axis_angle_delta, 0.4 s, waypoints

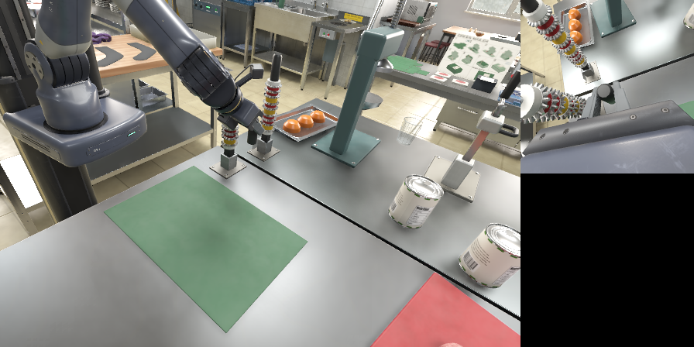R 577 142 174, 18 68 -71, 97 -26 0, 24. Base. Camera 859 -420 512, -32 73 -61, 87 48 11

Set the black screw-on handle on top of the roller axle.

position: -3.0 0.3 10.7; rotation: 0.00 0.00 -1.00 19.1; gripper: 1.9
base: 0.0 0.0 0.0
